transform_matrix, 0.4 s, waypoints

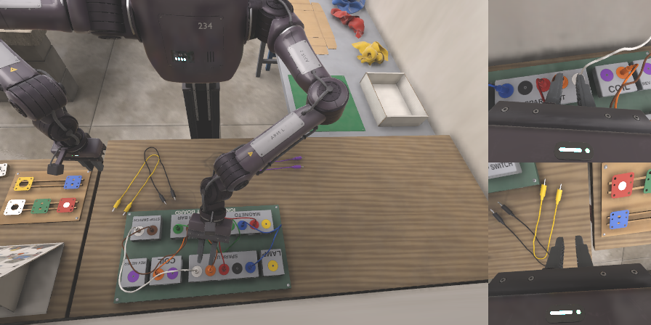R 372 -314 1025, 0 0 -100, -7 -100 0, 18. L 653 6 980, 69 -18 -71, -25 -97 0, 20. Base. Camera 769 37 1722, -49 12 -87, 9 99 9
right matrix: 0.997 -0.073 -0.002 0.372 -0.073 -0.997 0.001 -0.314 -0.002 -0.001 -1.000 1.025; gripper: 0.018
left matrix: 0.683 -0.250 0.686 0.653 -0.178 -0.968 -0.176 0.006 0.709 -0.002 -0.706 0.980; gripper: 0.020
base: 0.000 0.000 0.000

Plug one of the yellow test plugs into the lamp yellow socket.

right matrix: 0.914 -0.406 -0.004 0.304 -0.406 -0.914 -0.003 -0.239 -0.002 0.004 -1.000 0.910
left matrix: 0.652 -0.381 0.656 0.622 -0.270 -0.925 -0.268 0.107 0.708 -0.002 -0.706 1.038
